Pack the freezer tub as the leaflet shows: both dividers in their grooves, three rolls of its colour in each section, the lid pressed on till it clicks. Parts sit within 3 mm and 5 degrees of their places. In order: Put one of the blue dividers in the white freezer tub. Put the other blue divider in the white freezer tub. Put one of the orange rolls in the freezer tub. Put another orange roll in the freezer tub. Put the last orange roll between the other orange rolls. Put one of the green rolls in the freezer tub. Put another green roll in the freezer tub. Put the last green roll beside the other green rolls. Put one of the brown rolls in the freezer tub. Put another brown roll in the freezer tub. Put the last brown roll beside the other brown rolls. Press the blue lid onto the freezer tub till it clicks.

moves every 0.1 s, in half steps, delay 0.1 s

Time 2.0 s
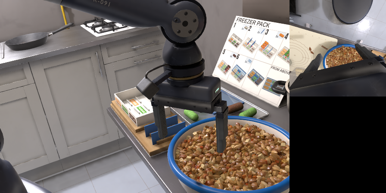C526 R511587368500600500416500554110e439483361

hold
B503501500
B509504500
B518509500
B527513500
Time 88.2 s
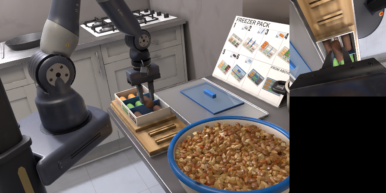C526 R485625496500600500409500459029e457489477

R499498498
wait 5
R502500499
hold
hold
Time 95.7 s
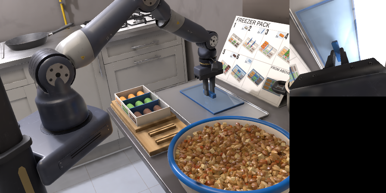C526 R548645534500600500409500458017e492533499

R500444500
R497416499
R490408495
R456422486
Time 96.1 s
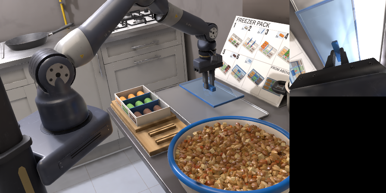C526 R548634534500600500409500458017e489527497

R416452476
R387476467
R373492462
R365498459
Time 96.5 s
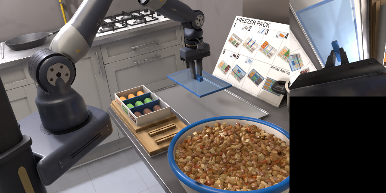C526 R532623530501600500409501458017e478510493

R364498461
R366498460
R368498460
R375498461501502502500
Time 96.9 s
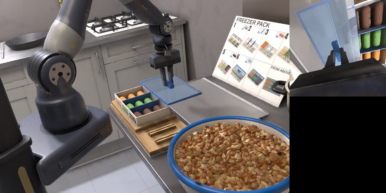C526 R502623522501600500409501458017e463496489

R389498467
R421506476
R456512486498500501500
R483510494
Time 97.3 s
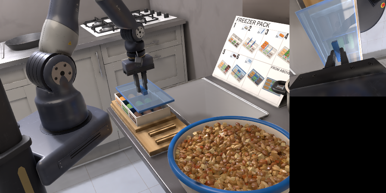C526 R478623515500600500409501459017e451490486

hold
hold
R500498500
hold
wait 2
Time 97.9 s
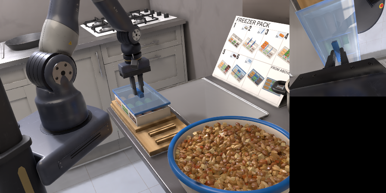C526 R476624515500600500409500459017e451490487

hold
hold
R502500499
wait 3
R499500498
R499504498
R500508500
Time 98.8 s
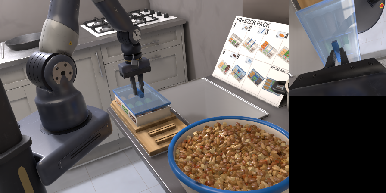C526 R476625515500600500409500459017e451490487

R500508500
R500508500
R499508498
R499508498
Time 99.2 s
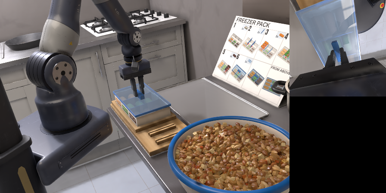C526 R476627515500600500409500459017e453492489

R499508498
R500506500
hold
hold
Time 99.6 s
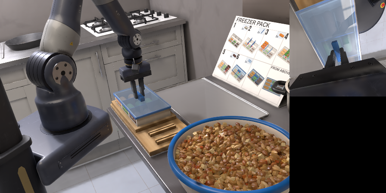C526 R476629515500600500409500459017e454492490

hold
R501500497
R501506497
R499510498
R499514498
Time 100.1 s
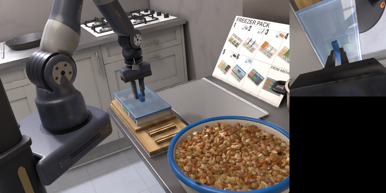C526 R477629515500600500409500459017e454493490

R499518498
R499520498
R499522498
R500500500
hold
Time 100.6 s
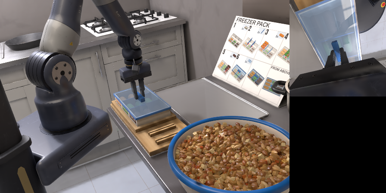C526 R476629515500600500409500459018e454493491

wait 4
R499496498
R499494498
hold
hold
hold
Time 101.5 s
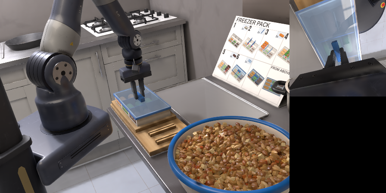C526 R476629515500600500409500459017e454493490

R501496497
R499500498500500500517
R499500498
hold
hold
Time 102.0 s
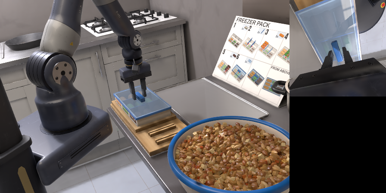C526 R476629515500600500409500459034e454493490

R500496500
R500476500
R499450498
R494428496
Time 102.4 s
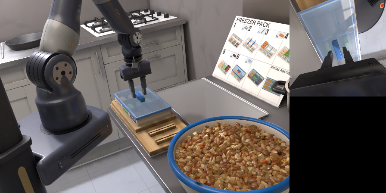C526 R477626515500600500409500459034e453491489

R489414493
R484402491
R481400490
R484420491
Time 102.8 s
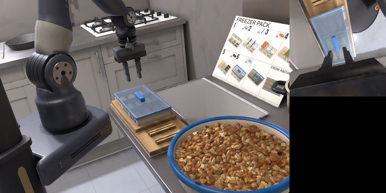C526 R473603513501600500409500459034e436481471

R490448495
R497476499
hold
R499500498
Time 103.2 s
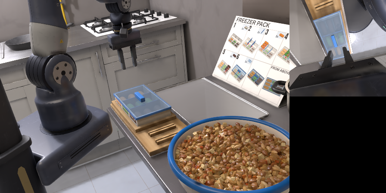C526 R472596513500600500409500459034e432480466

R499500498
hold
hold
hold
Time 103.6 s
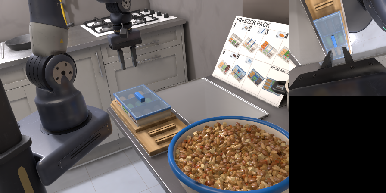C526 R472596513500600500409500459034e432480466

hold
hold
hold
hold
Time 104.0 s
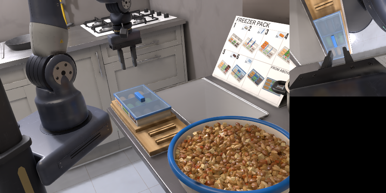C526 R472596513500600500409500459034e432480466

done
